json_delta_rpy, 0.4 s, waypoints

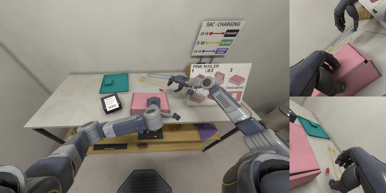R 621 -221 134, 33 23 -91, 69 60 40, 45, tips 15 17 124, 21 77 126, 4 77 125, -12 78 121, -28 80 109. L 479 -88 93, 33 -5 -94, -93 14 -33, 45, tips 15 -18 124, 21 -77 125, 4 -79 125, -13 -73 122, -27 -75 109. Base. Camera 113 -5 589, 69 -3 -73, -4 -100 0

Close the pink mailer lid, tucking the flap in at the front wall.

{"right": {"position": {"x": -0.3, "y": -0.2, "z": 0.2}, "rotation": {"roll": 0.1, "pitch": 0.0, "yaw": -0.2}, "thumb": {"thumb_x": -0.2, "thumb_y": -0.1, "thumb_z": 0.0}, "index": {"index_x": -0.5, "index_y": -0.1, "index_z": 0.0}, "little": {"little_x": 0.1, "little_y": 0.0, "little_z": 0.0}}, "left": {"position": {"x": -0.4, "y": 0.8, "z": 7.7}, "rotation": {"roll": 1.2, "pitch": 5.3, "yaw": 0.0}, "thumb": {"thumb_x": 0.3, "thumb_y": 1.7, "thumb_z": 0.7}, "index": {"index_x": -0.9, "index_y": -0.2, "index_z": 0.1}, "middle": {"middle_x": -1.0, "middle_y": 3.0, "middle_z": 0.0}, "ring": {"ring_x": 0.0, "ring_y": -4.0, "ring_z": 0.0}, "little": {"little_x": 0.0, "little_y": -5.0, "little_z": 0.0}}, "base": {"forward": 0.1, "left": 0.0, "turn_left": 0.0}}
